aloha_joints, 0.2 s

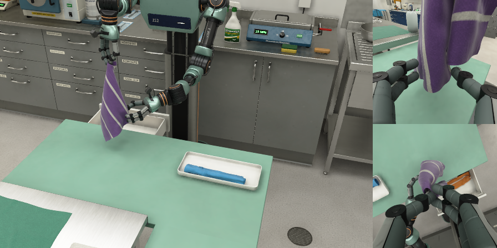R joints 92 -18 22 -4 -108 131, 693 -57 1234, 12 -4 -99, -41 -91 -1, 0, tips 0 -6 144, 12 3 147, -12 0 145. L joints 24 -8 71 62 -51 17, 692 0 996, 62 -75 -22, -77 -63 0, 51, tips 0 35 146, 12 -34 147, -12 -34 147. Torso joints 779. Base. Camera 1994 646 1884, -80 -24 -55, -29 96 1
[0.420, -0.136, 1.239, 1.081, -0.891, 0.303, 0.41, 0.000, 0.035, 0.146, 0.012, -0.034, 0.147, -0.012, -0.034, 0.147, 1.609, -0.309, 0.375, -0.069, -1.881, 2.279, 0.00, 0.000, -0.006, 0.144, 0.012, 0.003, 0.147, -0.012, 0.000, 0.145, 0.779, 0.000, 0.000, 0.000]

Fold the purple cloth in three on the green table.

[0.422, -0.141, 1.235, 1.076, -0.888, 0.301, 0.33, 0.000, 0.030, 0.146, 0.012, -0.028, 0.147, -0.012, -0.028, 0.147, 1.609, -0.309, 0.376, -0.069, -1.882, 2.280, 0.00, 0.000, 0.017, 0.130, 0.012, -0.018, 0.135, -0.012, -0.015, 0.136, 0.780, 0.000, 0.000, 0.000]
